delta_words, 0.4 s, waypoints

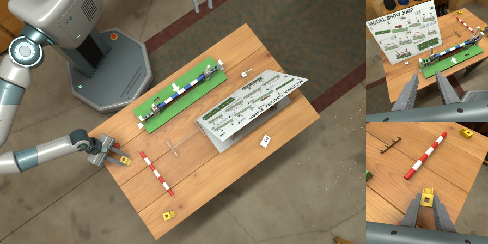R -264 1452 38, 51 82 -26, -45 0 -89, 29. L 84 1141 612, 20 77 -61, -95 0 -31, 44. Base. Camera 2292, 0 99 14, 100 -1 0

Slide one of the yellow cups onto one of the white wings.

R right 3 up 20 away 4 ccw 1 close 29 L right 0 B500500500
